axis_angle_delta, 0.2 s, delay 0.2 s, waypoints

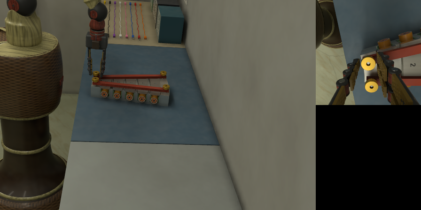R 386 -101 98, -1 0 -100, 100 4 -1, 36. Base. Camera 657 -1738 935, 1 86 -51, 99 4 10

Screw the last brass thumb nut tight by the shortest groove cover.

position: 0.0 0.0 0.0; rotation: 0.01 0.00 1.00 52.5
base: 0.0 0.0 0.0
